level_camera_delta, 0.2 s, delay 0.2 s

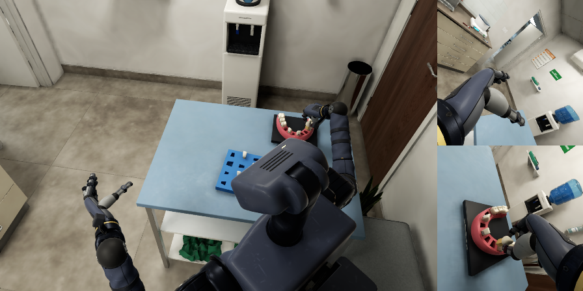R 429 1031 1057, 11 97 22, -63 -11 77, 9, tips 16 29 124, 16 61 125, 7 45 63, -10 43 56, -22 42 51. L -312 769 535, 25 5 97, 97 -5 -25, 96, tips 15 12 123, 21 -106 124, 4 -106 125, -13 -107 122, -28 -104 102. Base. Camera 1997, 1 75 66, 100 -1 0

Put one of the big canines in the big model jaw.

R500524500499501500491t502519494i502483494m500500500r500499500l500500500 L500500500 B500500500
